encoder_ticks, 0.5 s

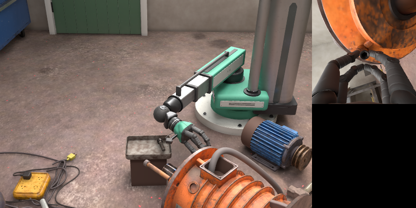R joints -58 102 102 79 -79 102, 236 746 297, -72 67 -19, 1 -26 -97, 15, tips 19 -15 145, 18 17 147, -18 5 142, -18 -5 143. Torso joints 14. Camera 349 1907 1184, 6 -86 -51, -100 -6 -1
1387,102,102,2945,1150,3213,15,19,-15,145,18,17,147,-18,5,142,-18,-5,143,14

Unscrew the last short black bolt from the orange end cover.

1389,104,104,2903,1145,2573,0,19,-3,141,18,-3,138,-18,-8,136,-18,8,136,12
